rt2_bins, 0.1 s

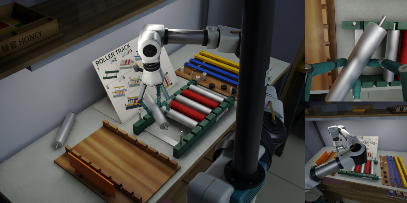R 487 -289 981, -4 -9 -100, -50 -86 10, 43, tips 0 -28 203, 23 15 200, -23 16 200. Base. Camera -163 513 1815, 51 -61 -61, -77 -64 -1

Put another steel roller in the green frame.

0 126 114 125 127 129 148 214 128 128 128 128 128 128 128 128 128 128 128 128
